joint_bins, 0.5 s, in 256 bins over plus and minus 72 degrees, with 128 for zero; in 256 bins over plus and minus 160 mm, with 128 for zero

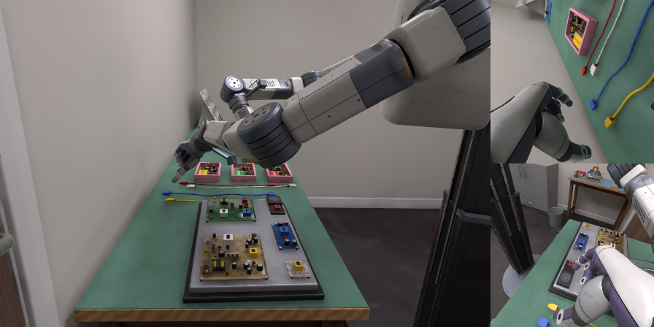R joints 62 31 -69 77 110 -99 -59, 455 -130 197, -43 -18 -88, -38 92 0, 49, tips 15 2 124, 15 88 123, 6 44 74, -10 40 66, -21 39 60. L joints 54 10 -73 62 27 -34 -19, 710 -20 101, 60 22 -77, -34 94 0, 49, tips 15 -3 125, 15 -90 126, 6 -43 74, -10 -40 66, -21 -39 60. Torso joints 790. Base. Camera 219 829 442, 28 -91 -30, -95 -31 3

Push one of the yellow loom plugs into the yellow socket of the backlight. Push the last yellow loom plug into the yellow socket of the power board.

125 126 127 124 125 130 123 43 129 143 116 130 112 120 128 128 128 128 128 128 128 128 128 128 128 128 128 128 128 128 52 128 115 128 128 144 128 128 128 128 128 128 128 128 128 128 128 128 128 128
